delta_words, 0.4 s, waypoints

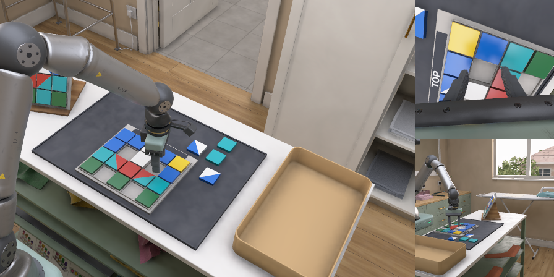R -76 898 815, 0 100 0, -15 0 -99, 54. Base. Camera 1818, 5 70 71, 100 -7 0

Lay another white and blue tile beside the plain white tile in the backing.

R right 60 down 4 away 56 ccw 37 B500500500
